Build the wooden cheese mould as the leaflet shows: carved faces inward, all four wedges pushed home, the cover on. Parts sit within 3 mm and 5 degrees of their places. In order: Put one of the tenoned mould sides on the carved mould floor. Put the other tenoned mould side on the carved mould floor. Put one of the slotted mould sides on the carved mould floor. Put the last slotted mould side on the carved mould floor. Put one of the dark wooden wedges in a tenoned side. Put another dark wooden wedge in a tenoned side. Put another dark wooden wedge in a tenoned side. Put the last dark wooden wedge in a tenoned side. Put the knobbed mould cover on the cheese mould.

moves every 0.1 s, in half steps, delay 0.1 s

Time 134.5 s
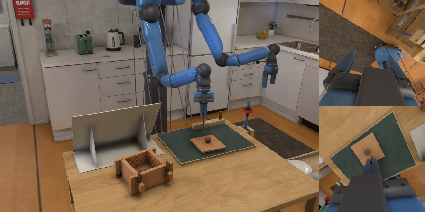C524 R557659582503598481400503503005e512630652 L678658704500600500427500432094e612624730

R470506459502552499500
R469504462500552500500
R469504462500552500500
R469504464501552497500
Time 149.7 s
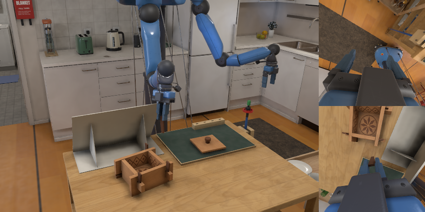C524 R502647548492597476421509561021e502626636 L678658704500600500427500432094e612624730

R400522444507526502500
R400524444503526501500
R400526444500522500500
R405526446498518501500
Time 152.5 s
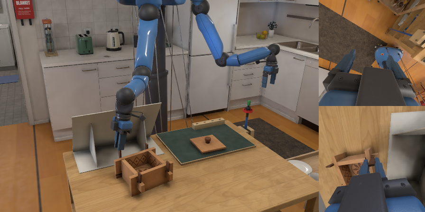C524 R459669523486598484445506583021e486613613 L678658704500600500427500432094e612624730

R504524501
R504528501
R505526503
R505522503
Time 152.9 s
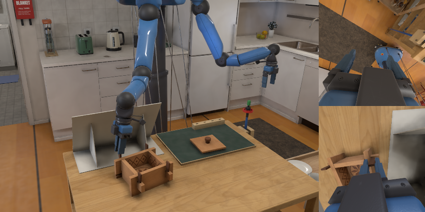C524 R459675523486598484445506583021e486612613 L678658704500600500427500432094e612624730

R505514503
R505504503500500500500
hold
hold
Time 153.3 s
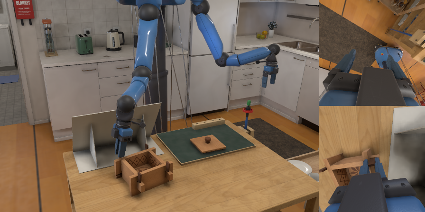C524 R459678523486598483445506583021e486613613 L678658704500600500427500432094e612624730

R504500501500500500511
hold
hold
hold
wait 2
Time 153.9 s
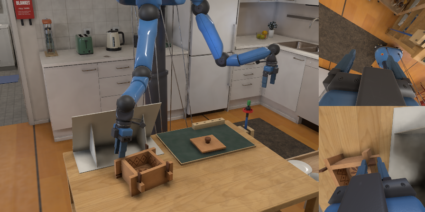C524 R459678523486598483445507584032e486613613 L678658704500600500427500432094e612624730

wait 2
R505486503
R504472501
R503470497503500501500
R504476492
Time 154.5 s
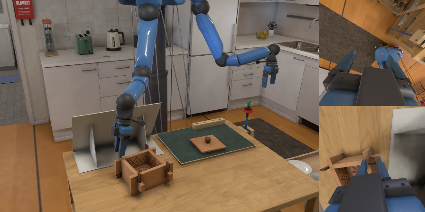C524 R459675523486598483445507583032e486613613 L678658704500600500427500432094e612624730

R506486487505500503500
R505498484506500504500
R505502482506500504500
R506504487505500503500
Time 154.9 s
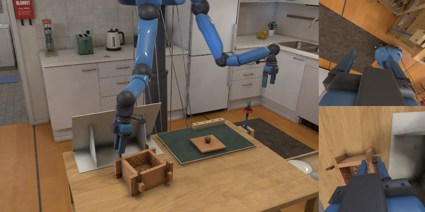C524 R459671520484598486445503584032e486609609 L678658704500600500427500432094e612624730

R506508494
R506512498501500502500
R505514503
R506514504
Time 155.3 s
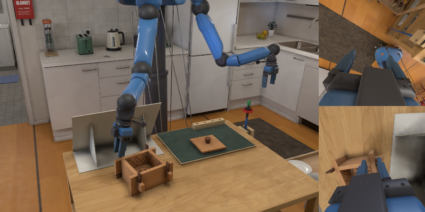C524 R459673517483598489446500584032e486605604 L678658704500600500427500432094e612624730

hold
R506500504
R516488510
R531478517
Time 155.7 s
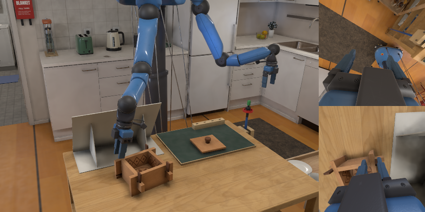C524 R459675518482598489446500584032e486605604 L678658704500600500427500432094e612624730

R552478532
R572486546
R584498553
R586504552
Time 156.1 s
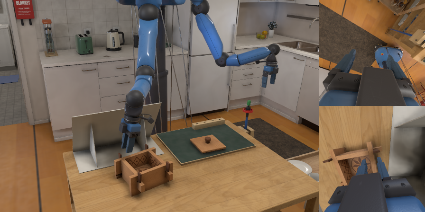C524 R469671524483598488446500584032e491613613 L678658704500600500427500432094e612624730

R576506547
R560508537
R541514523
R523518512
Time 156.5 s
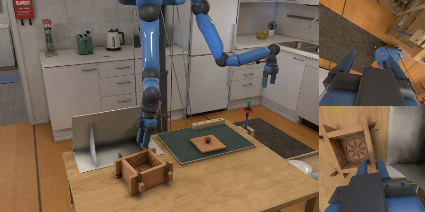C524 R485671535482598488446500584032e497620623 L678658704500600500427500432094e612624730

R510520505
R505518503
R504510501
R506502498
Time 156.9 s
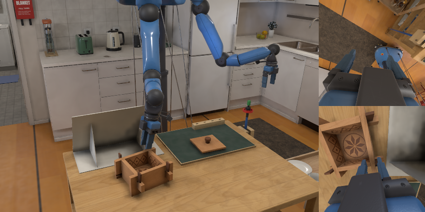C524 R487675536482598489446500584032e498621624 L678658704500600500427500432094e612624730

R513492489
R522482478500498500500
R535478464499488503500
R545482450495478504500
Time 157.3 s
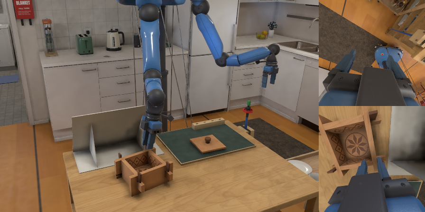C524 R489673534483598488445500584032e499619622 L678658704500600500427500432094e612624730

R549490444491466505500
R551498444490456507500
R549502444488454508500
R549502444487454506500
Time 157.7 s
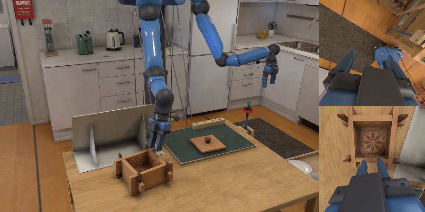C524 R499670522483596479426502567032e504614615 L678658704500600500427500432094e612624730

R549504444487454506500
R550502446488454508500
R544502452490460507500
R539504458491466505500
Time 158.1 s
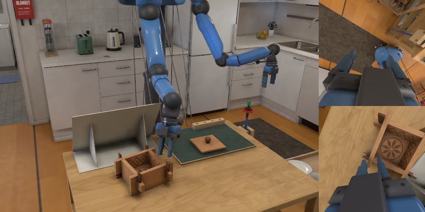C524 R510670510488593465407502537032e507610610 L678658704500600500427500432094e612624730

R533504466492472502500
R527504474494476502500
R517510486497486503500
R511514494498494501500
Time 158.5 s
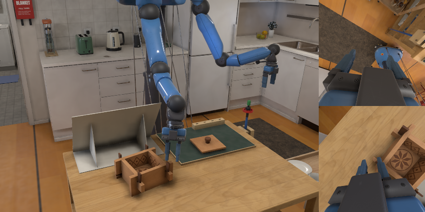C524 R516671502494590457401500515032e509605606 L678658704500600500427500432094e612624730

R506518498
R502518499
R503512501
hold
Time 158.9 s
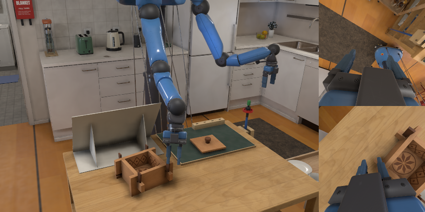C524 R517674501495590457401500513032e510603604 L678658704500600500427500432094e612624730

hold
hold
R503484501
R494464500501498496500
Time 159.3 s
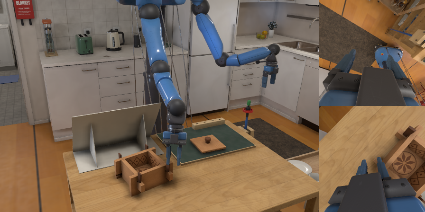C524 R517674501495590457401500513032e510603604 L678658704500600500427500432094e612624730

R470460499498496488500
R447464498498496486500
R436470495499498492500
R437478493
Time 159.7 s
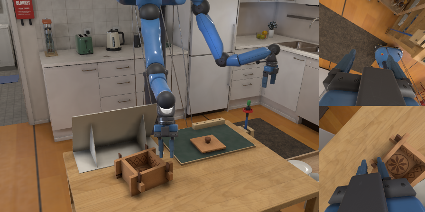C524 R508665500503589455401508511032e504607607 L678658704500600500427500432094e612624730

R452488494
R469494495
R487498498
hold
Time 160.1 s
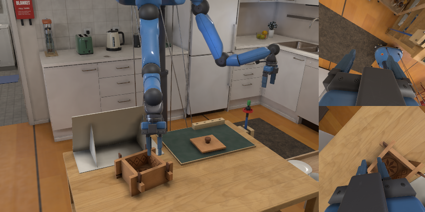C524 R498662499503589456401509511032e498607607 L678658704500600500427500432094e612624730

hold
hold
hold
hold
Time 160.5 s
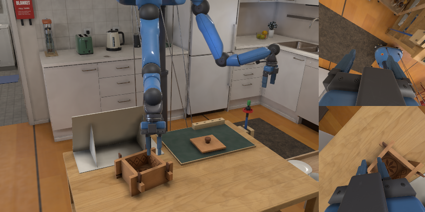C524 R498662499503589455401509511032e498607607 L678658704500600500427500432094e612624730

B499498502
B497493506
B493484511
B490476517
